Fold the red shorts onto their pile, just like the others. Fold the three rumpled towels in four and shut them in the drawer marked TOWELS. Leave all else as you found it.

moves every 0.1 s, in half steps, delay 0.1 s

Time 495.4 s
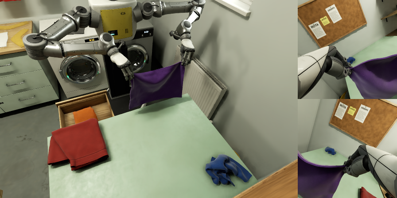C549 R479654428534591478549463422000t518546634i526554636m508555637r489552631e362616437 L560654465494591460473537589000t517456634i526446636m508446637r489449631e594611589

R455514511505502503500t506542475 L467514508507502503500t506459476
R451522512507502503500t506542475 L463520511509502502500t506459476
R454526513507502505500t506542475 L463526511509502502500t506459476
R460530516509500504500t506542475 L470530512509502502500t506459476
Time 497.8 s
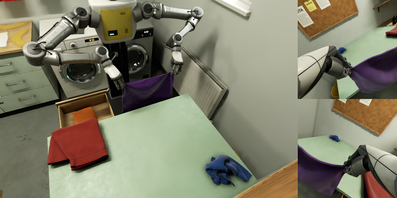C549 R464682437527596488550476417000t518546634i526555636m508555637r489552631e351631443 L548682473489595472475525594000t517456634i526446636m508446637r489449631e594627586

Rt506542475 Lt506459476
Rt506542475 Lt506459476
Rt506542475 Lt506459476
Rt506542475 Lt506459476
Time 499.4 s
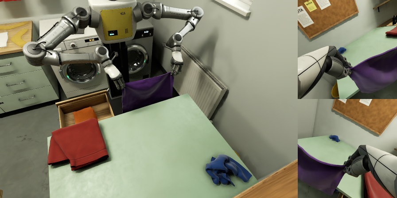C549 R464682437527596488550476417000t518546634i526555636m508555637r489552631e351631443 L548682473489595472475525594000t517456634i526446636m508446637r489449631e594627586

R502498491t506542475 L504498491t506459476
R506496478t506542475 L508496480t506459476
R512496465500500498500t506542475 L516496468t506459476
R515496454498500498500t506542475e509490494 L521494459498500498500t506459476
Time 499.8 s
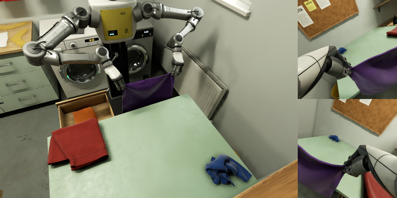C549 R465682434527596488550476417000t518546634i526555636m508555637r489552631e351630442 L550682470489595472475524594000t517456634i526446636m508446637r489449631e594628585

R518496448498500498500t506542475e515490493 L523494451t506459476
R520494445498500498500t506542475e515492493 L524496446496500499500t506459476
R522496445495500497500t506542475e517496493 L526496446t506459476
R521498443t506542475 L526498446496500499500t506459476
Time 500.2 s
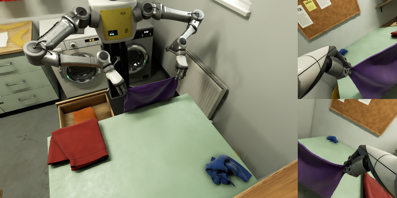C549 R469681424528595488550475417000t518546634i526555636m508555637r489552631e354628441 L554681461490595471475526593000t517456634i526446636m508446637r489449631e594629578

R521498443t506542475 L526496444t506459476
R522498445497500496500t506542475 L523498442496500499500t506459476
R524500444t506542475 L521500443t506459476
R523502442495500497500t506542475e527502491 L524502444495498497500t506459476
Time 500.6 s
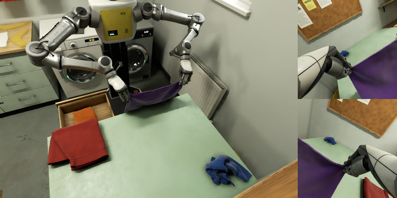C549 R474681411529595486550472418000t518546634i526555636m508555637r489552631e358628439 L561681447490594469475528593000t517456634i526446636m508446637r489449631e594632570

R523504442t506542475e531504490 L524502444t506459476e493510453
R522504445t506542475e529508492 L524504444496500499500t506459476
R520506447498500498500t506542475e533510492 L522506447t506459476
R520508447t506542475e531514494 L521510449498500498500t506459476
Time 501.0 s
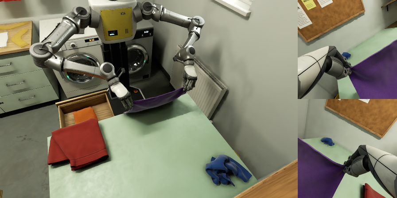C549 R480683398530594484550471418000t518546634i526555636m508555637r489552631e363629438 L566683435491594467475530592000t517456634i526446636m508446637r489449631e592634561

R521516449498500498500t506542475e535516493 L521516449t506459476
R521524449t506542475e538522495 L521522451t506459476
R519532451t506542475e536530497 L519532451t506459476
R519534451t506542475e542526496 L519534453t506459476
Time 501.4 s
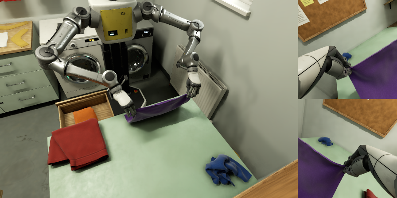C549 R484687387530594484550470419000t518546634i526555636m508555637r489552631e369631436 L571687424491594467476530592000t517456634i526446636m508446637r489449631e590637552

R520538455t506542475e542528498 L520538455t506459476
R518536456t506542475e543530500 L520534455t506459476
R516538456t506542475e543532502 L518536456t506459476
R516538458t506542475e544532504 L516538458t506459476
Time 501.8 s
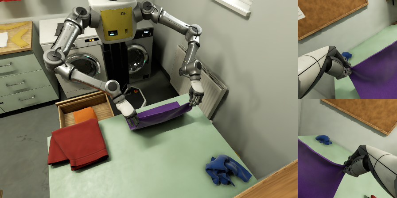C549 R489695377530594484550470419000t518546634i526555636m508555637r489552631e377636436 L575695414491594467476530592000t517456634i526446636m508446637r489449631e586641543

R515538462t506542475e547532503 L515538462t506459476
R514536467t506542475e544532506 L513534465t506459476
R511530473t506542475e542526504 L511526473t506459476
R507520482t506542475e531520504 L507518482t506459476
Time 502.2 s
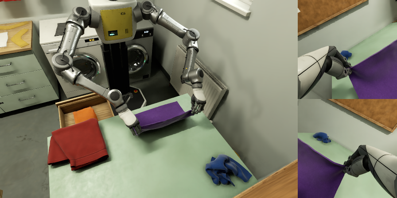C549 R492703369530594484550470419000t518546634i526555636m508555637r489552631e385641436 L578703405491594467476530592000t517456634i526446636m508446637r489449631e581645534

R502508491t506542475e519514504 L503510493t506459476
Rt506542475e513508502 L500502500t506459476
Rt506542475 Lt506459476
Rt506542475 Lt506459476
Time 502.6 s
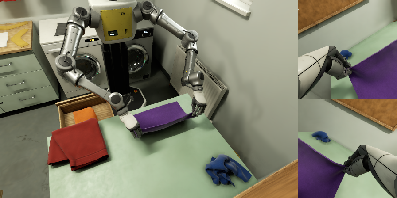C549 R493705367530594483549470419000t518546634i526555636m508555637r489552631e388644437 L579705404491594466476531592000t517456634i526446636m508446637r489449631e579647531

Rt506542475 Lt506459476
Rt506542475 Lt506459476
Rt506542475 Lt506459476
Rt506542475 Lt506459476
R497500505498500500500t506542475 L497498505t506459476
R494504511496502501500t506542475 L492504512497498496500t506459476
R492510522492502502500t506542475 L488510521496498493500t506459476
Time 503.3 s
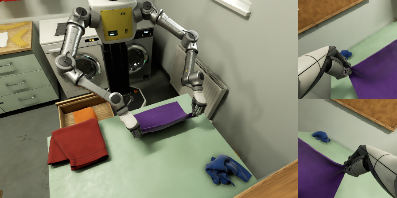C549 R493705367530594482549469419000t518546634i526555636m508555637r489552631e388644437 L579705404491594466475531592000t517456634i526446636m508446637r489449631e579647531

R486516533488502502500t506542475 L484516532496498489500t506459476
R484518542486504503500t506542475e482536514 L481518540493496487500t506459476
R479520547486504501500t506542475 L479520547490496490500t506459476
R479518551487502498500t506542475 L475518550488498492500t506459476
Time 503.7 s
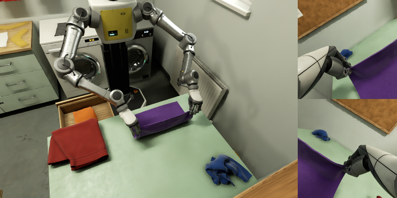C549 R490709373528592474548463420000t518546634i526555636m508555637r489552631e384650439 L577709410500593462476536590000t517456634i526446636m508446637r489449631e579656538

R476518554489500496500t506542475 L476518554489500494500t506459476
R476514554489500494500t506542475 L474516554489500496500t506459476
R474516554488500492500t506542475e464540525 L476516554487500496500t506459476
R476516554490498492500t506542475e467540527 L476516554487500496500t506459476
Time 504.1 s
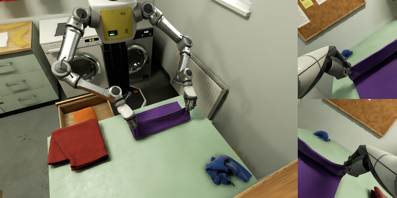C549 R486712384530589466546455423000t518546634i526554636m508555637r489552631e376659444 L572712421504589455477545586000t517456634i526446636m508446637r489449631e577668551

R477518551490498492500t506542475e469542530 L476520554487500496500t506459476
R477522549488500492500t506542475e472546534 L475522550485502497500t506459476
R477526549486500492500t506542475 L477526549485502497500t506459476
R477528547488500492500t506542475 L479528547485500497500t506459476
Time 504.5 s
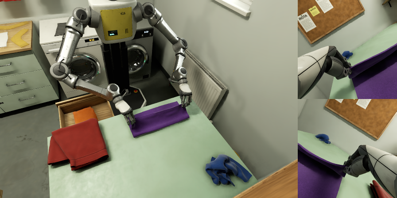C549 R481716394535584459543447427000t518546635i526554636m508555637r489552631e369667450 L568716431506584447478553582000t517456634i526446636m508446637r489449631e572680564

R480528545488500492500t506542475 L478528545485500497500t506459476
R481528540489500494500t506542475 L481528540487500496500t506459476
R486524531491498494500t506542475 L486524531489500498500t506459476
R490518522495498495500t506542475e493516516 L490518522492500500500t506459476
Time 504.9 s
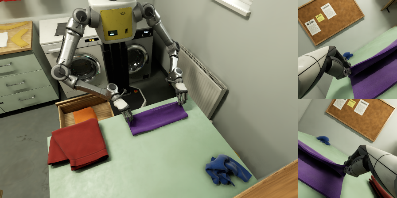C549 R478721403538579452541439432000t518546635i526554636m508555637r489552631e364676458 L564721439508579439480561577000t517456634i526446636m508446637r489449631e560693575

R494510513t506542475 L494510513496500499500t506459476
Rt506542475 Lt506459476
Rt506542475 Lt506459476
Rt506542475 Lt506459476
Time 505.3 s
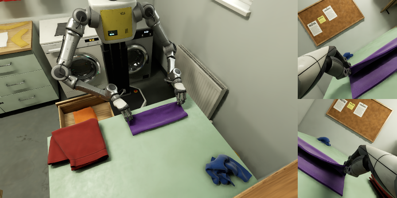C549 R477723405540578451540437433000t518546635i526554636m508555637r489552631e363678460 L564723441508577437480563575000t517456634i526446636m508446637r489449631e554698579

R498498500t506542475 Lt506459476
Rt506542475 Lt506459476
R496500503498500498500t506542475 L497500505t506459476
R497504507t506542475 L496504509t506459476
R496508511498502500500t506542475 L494506513498498498500t506459476
R494510511496502501500t506542475 L493508516497498496500t506459476
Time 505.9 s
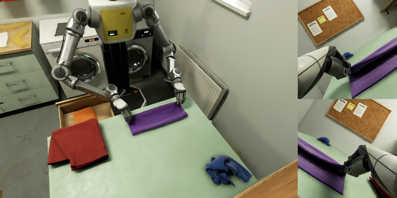C549 R477724405540577451540437434000t518546635i526554636m508555637r489552631e362679461 L563724442508577437480563575000t517456634i526446636m508446637r489449631e553698579

R492512514496502501500t506542475 L493510518497498496500t506459476
R491512514496502501500t506542475 L493512518t506459476e476514511
R492510514t506542475 L493512518498498498500t506459476e475514509
R494510511496500499500t506542475 L493512516497498496500t506459476
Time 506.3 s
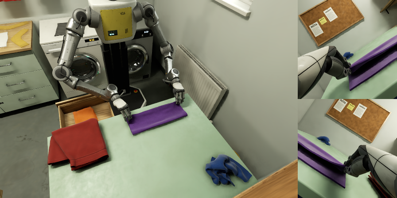C549 R475727407539576448539435435000t518546635i526554636m508555637r489552631e362681463 L562726445510576436480564574000t517456634i526446636m508446637r489449631e548701582

R496508509t506542475 L494510513t506459476
R495506507498502500500t506542475 L496504509t506459476
R497502505t506542475 Lt506459476
R499500504500500500500t506542475 Lt506459476
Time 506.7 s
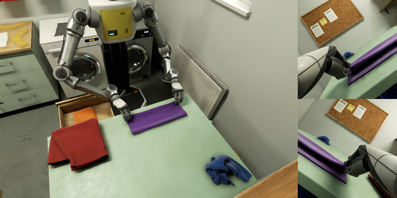C549 R474728409538575447539434436000t518546635i526554636m508555637r489552631e362683465 L561728448512576436480565573000t517456634i526446636m508446637r489449631e543704584

Rt506542475 Lt506459476
Rt506542475 L498498502t506459476
Rt506542475 Lt506459476
Rt506542475 Lt506459476
Rt506542475 Lt506459476
Rt506541476i492475487m497484491 Lt506460477i492525487m497515491
Rt503528486i495485493m498492494r500505501 Lt503472486i495514493m498507494r500494501
Rt499503496i499505499m499507497r500515501 Lt500496497i499495500m499493498r500485501
Rt498487500i499515500m499515499r500518500 Lt498512500i500486500m499486499r500482500
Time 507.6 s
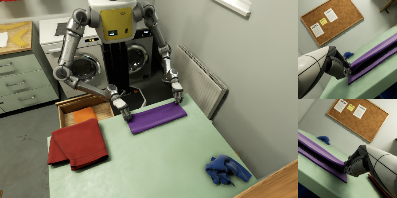C549 R474729409538575447539434435000t518545635i526554636m508555637r489552631e362683465 L561728448512576436480565573000t517456634i526446636m508446637r489449631e543704585

Rt497484500i499517500m499515499r500515500 Lt497515500i503483500m500485499
Rt497482501i498513499m499513500r500507499 Lt497517501i501486498m500487499r500492500
Rt499492501i499505500m500504500 Lt499507501i500494500m499495500r500497500
Rt500499500i500499499 Lt500501500i500501499
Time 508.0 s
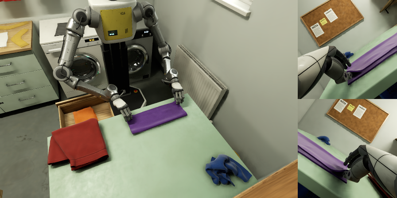C549 R474729409538575447539434435024t515531634i525572636m506571635r489571632e362683465 L561728448512576436480565573024t515469634i525428636m507430635r489430631e543704585

Rm500498500 Li500503500
Lt500499500i500502500m500501500
Ri500499500m500499500
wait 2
R491496504 L504498509
R481496506502498502500 L510496518502502500500
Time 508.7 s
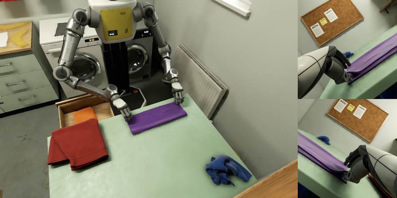C549 R474729409538575447539434435024t515531634i525570635m506571635r489571631e362683465 L561728448512576436480565573025t515470634i525429635m506429635r489429631e543704585

R471494506504496501500 L513492526504504501500
R467490507505494503500e466474492 L516488528504506501500
R471484508505490507500e466464484 L514486522508510500500
R479478506508486511500e471456475 L513478514512516500500
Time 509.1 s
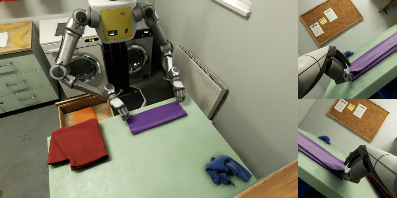C549 R469728410539577449541436435024t515531634i525570635m506571635r489571631e356680465 L564727452510577437482564575024t515469634i525429635m506429635r489429631e549700589

R486470503509482513500e473446469 L512472510516520499500
R490462502511478512500e477436464 L510466508518520499500
R492458502511480512500e481430463 L507462507518520499500
R492456502511482512500 L505460505516518499500
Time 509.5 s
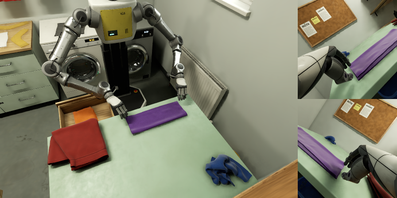C549 R466722411538583459554444437024t515531634i525570635m506571635r489571631e350669459 L566723454503583444492556583024t515469634i525429635m506429635r489429631e570683589

R496460501508484511500 L503464504512516498500
R498468500505488507500 L500472502510512498500
R498482500503494504500 L500484502
hold
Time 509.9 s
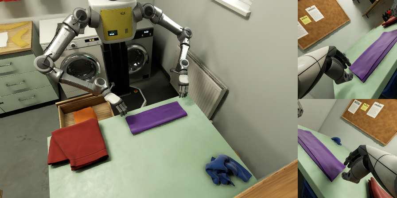C549 R465715411535588468565452441024t515531634i525570635m506571635r489571631e348657453 L567716455499588452502548588024t515469634i525429635m506429635r489429631e583665585

hold
R498498502 L498496500
R498498502t500498500i500503500m500503500r500503500 L498496500500502500500t500502500i500498500m500498500r500498500
R499492506501494504500t499494500i500506500m500506500r500506500 L493492497502506500500t499506500i500494500m500495500r500494500
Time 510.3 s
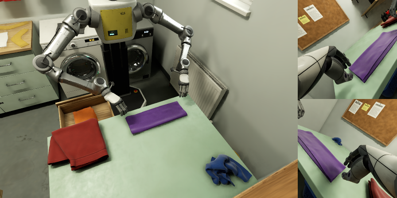C549 R465714411535588469566453441024t515531634i525570635m506571635r489571631e347656452 L567716455499588453503547588024t515469634i525429635m506429635r489429631e584663585

R500486512503488506500t499491500i500509500m500509500r500509500 L491486494506512499500t499509500i500491500m500491500r500491500
R501478518504480507500t498489500i500511500m500510500r500511500 L487478486510520498500t498510500i500489500m500490500r500489500
R504474522504476509500m500508500 L484472483511524496500t499508500m500492500
R509472525507472513500 L480470480511528496500
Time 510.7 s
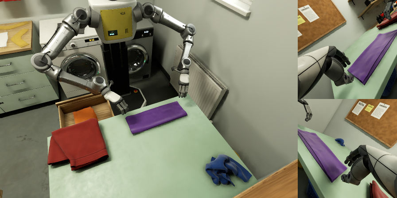C549 R465712414534590473572456446041t514522634i525579635m506579635r489580631e347651450 L565714454496590456511544589041t514478634i525421635m506421635r489420631e587656580

R516472529507468513500 L476472480513532495500
R518474529507468513500 L473474479515532495500
R520478531507468513500 L473476477515532495500
R522482530507468515500 L469480476515532495500
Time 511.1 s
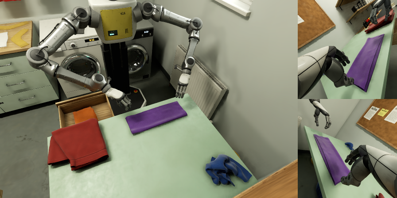C549 R468707419531594483585465461050t513518634i525584635m506584635r489584631e350638445 L560709449491594466531535588050t513482634i525416635m506416635r489416631e593638567

R524484530507468515500 L468484474515532495500
R528488529507468513500 L466488472516532497500
R530492529507468513500 L466490472515532495500
R532496530505468513500 L462494473511532494500
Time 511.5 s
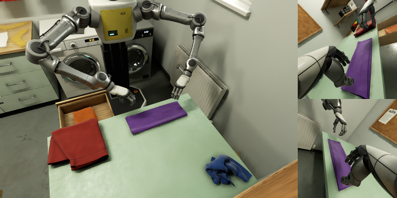C549 R474705426524597494595475481050t513518634i525584635m506584635r489584631e359624438 L554706444488597478552525582050t513482634i525416635m506416635r489416631e591622549

R537498532500468512500 L460496471509532492500
R541502535500466510500 L458500472507534493500
R545504534498466511500 L453502470506534491500
R550508535498466511500 L451508469506532491500
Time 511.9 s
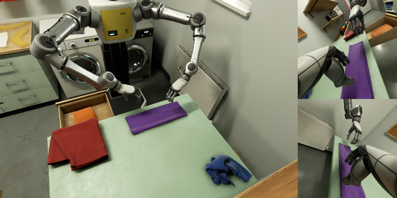C549 R481705432517599500599483504050t513518634i525584635m506584635r489584631e375613434 L546706438489599488571517569050t513482634i525416635m506416635r489416631e585616533

R554512536498468511500 L449510467507532493500
R554516536500470510500 L449510467507532493500
R552514535500472508500 L453510470507528493500
R542512528499476506500e575506506 L461510477505522493500
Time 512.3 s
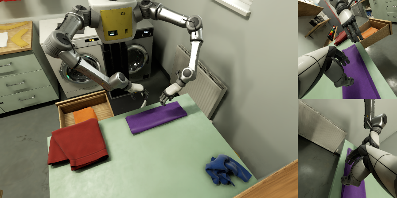C549 R491708438510599502597490524050t513518634i525584635m506584635r489584631e395608433 L537708433491599494584511553050t513482634i525416635m506416635r489416631e576616518

R532510520499482504500 L470508483503516495500
R516504511 L482502491502510498500
R505500505 L492500500
R499498504500500500500
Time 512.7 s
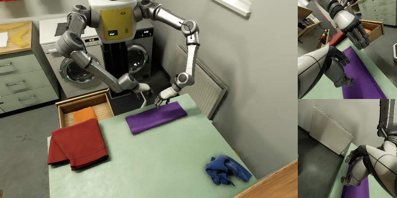C549 R499711443505600502592494539050t513518634i525584635m506584635r489584631e406608434 L530710428495600498592505539050t513482634i525416635m506416635r489416631e569618509

hold
hold
B506500500
B517500500
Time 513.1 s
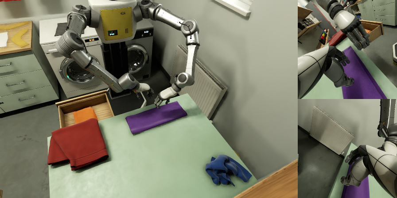C549 R499711443505600502592495539050t513518634i525584635m506584635r489584631e406608434 L530710428495600498592505539050t513482634i525416635m506416635r489416631e569618509

B529500500
L501504494500500500500 B535500500
B537500499
L498498502 B533500499
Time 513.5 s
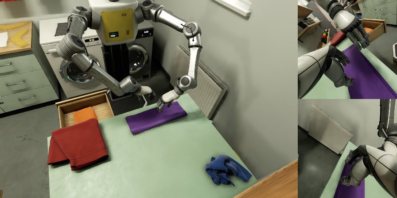C549 R503711434505600502592494539050t513518634i525584635m506584635r489584631e411609425 L534710419495600498592505539050t513482634i525416635m506416635r489416631e573618499

B525500500
B512500500
hold
hold
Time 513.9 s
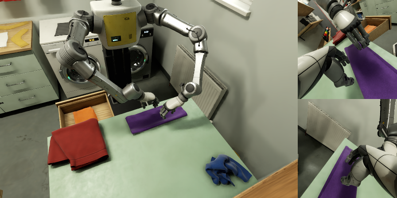C549 R507711424505600503592494539050t513518634i525584635m506584635r489584631e414608415 L538711408495600498592505539050t513482634i525416635m506416635r489416631e577617491

hold
hold
hold
hold
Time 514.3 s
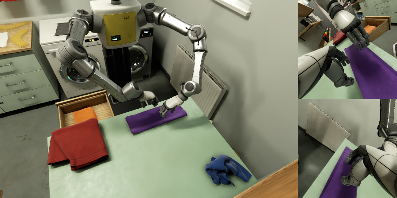C549 R507710425505600502592494539050t513518634i525584635m506584635r489584631e414608415 L538710409495600498592505539050t513482634i525416635m506416635r489416631e577618490

hold
hold
hold
hold
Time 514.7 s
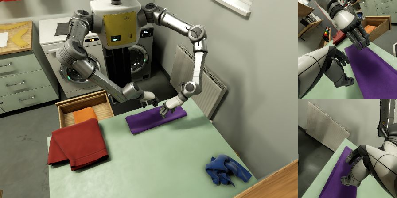C549 R507711425505600502592494539050t513518634i525584635m506584635r489584631e414608415 L538710409495600498592505539050t513482634i525416635m506416635r489416631e577618490

R505502503 L490502500
R509508504 L482506500
R514512508 L471512498
R516516507 L467518496
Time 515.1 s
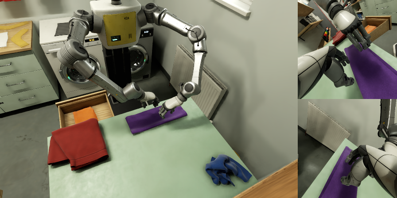C549 R508711425505600503592494539050t513518634i525584635m506584635r489584631e415609415 L536711409495600498592505539050t513482634i525416635m506416635r489416631e576618490

R518520509498500500500 L462522495500500498500
R518526511 L463524497
R516528509 L467526496
R514528508498500502500 L471528498
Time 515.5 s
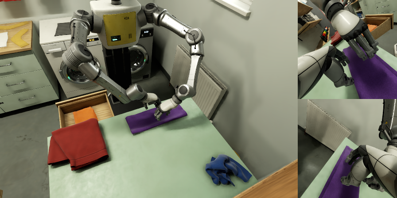C549 R512716426504600502592495539050t513518634i525584635m506584635r489584631e420613416 L529716408496600498592505539050t513482634i525416635m506416635r489416631e573621487

R511528506 L477528498500500498500
R509530506 L484530499
R503532504 L490530500
R500532502 L492532502
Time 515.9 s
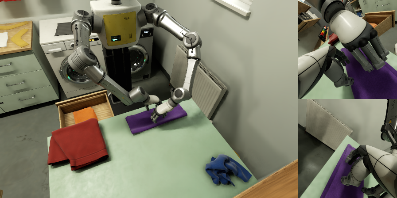C549 R515722427503600502592496539050t513518634i525584635m506584635r489584631e424618417 L525722407496600498592504539050t513482634i525416635m506416635r489416631e570626484

R500532502 L494532503
R498530502 L498530502
R498524502 L498526502
R498518502 L498518502
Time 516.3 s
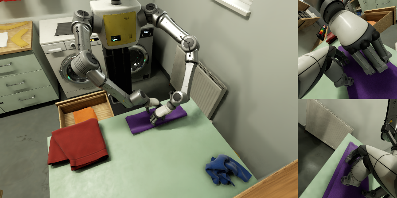C549 R515729427503600502592496539050t513518634i525584635m506584635r489584631e425625418 L524729407496600498592504539050t513482634i525416635m506416635r489416631e568632484

R498510502 L498510502
hold
Rt500501500 L500508502502500500500t500499500
Ri500501501
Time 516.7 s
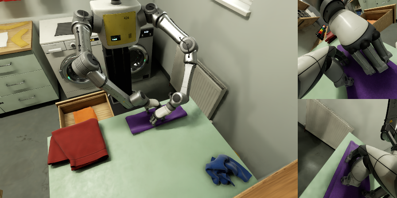C549 R515731428503600501592497539050t513517634i525583635m506583635r489584631e425626418 L524731407497600498592504539050t513483634i525417635m506417635r489416631e567634484

L498506502
Rt500502500i500499500m500499500r500499500 Lt500498500i500501500m500501500r500502500
Rt501505500i500496500m500495500r500495500 Lt501495500i500505500m500504500r500505500
Ri500494500
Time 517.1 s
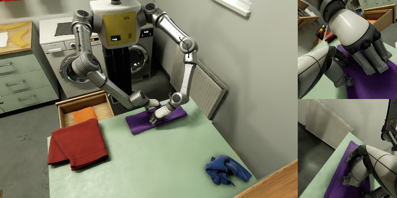C549 R515731427503600501592497539049t513518634i525583635m506583635r489584631e425626418 L524731407497600499592503539049t513483634i525417635m506417635r489417631e567634483

Ri500495500r500495500 Li500505500m500504500r500505500
Ri500494500m500495500r500495500 Lt501495500i500505500m500504500r500505500
Rt501504500i500494500r500495500 Li500505500m500504500r500505500
Rm500496500r500495500 Li500505500m500504500r500505500
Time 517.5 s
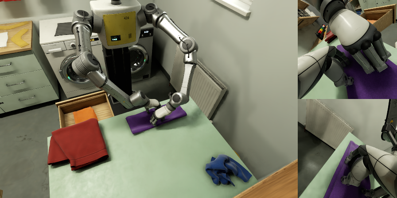C549 R515731427503600501592497539042t513520634i525577636m506578635r489577631e425626418 L524731407497600499592503539041t514480634i525423635m506422635r489423631e567634483

Rt501505500i500494500m500496500r500495500 Lt501495500i500505500m500504501r500505500
Ri500494499m500496500r500495500 Li500506500m500504501r500505500
Rt501505500i500494499m500496500r500495500 Lt501495500i499506500m500504500r500505500
Rt501505500i500494499m500496500r500495500 Lt501495500i499506500m500505500r500505500
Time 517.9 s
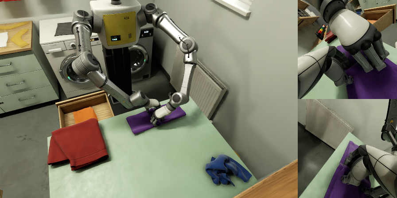C549 R515731427503600501592497539034t514522634i525571635m506573635r489571631e425626418 L524731407497600499592503539034t514477634i525427636m506426636r489429631e567634483

Rt501505500i500496500m500496500r500495500 Lt501494500i499507500m500505500r500505500
Rt501506500i500496500m500496500r500495500 Lt501494500i500507499m500505500r500505500
Rt501506500i500496500m500496500r500495500 Lt501494500i500508499m500505500r500505500
Rt501506500i500496500m500496500r500495500 Lt501494500i500508499m500505500r500505500
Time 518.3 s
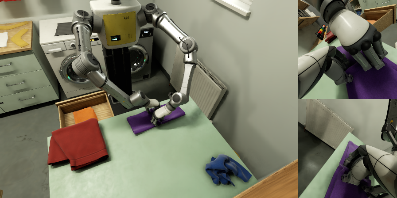C549 R515731427503600501592497539028t514524634i525567635m506569635r489566631e425626418 L523731407497600499592503539026t515474634i525432636m506431635r489435631e567634483

Rt501506500i500496500m500496501r500495500 Lt501494500m500505500r500505500
Rt501506500i500496500m500496501r500495500 Lt501494500i500507500m500505500r500505500
Rt501507500i500496500m500496500r500495500 Lt501493500i499507500m500505500r500505500
Rt501508500i500495500m500495500r500495500 Lt501492500i499508499m500506500r500505500
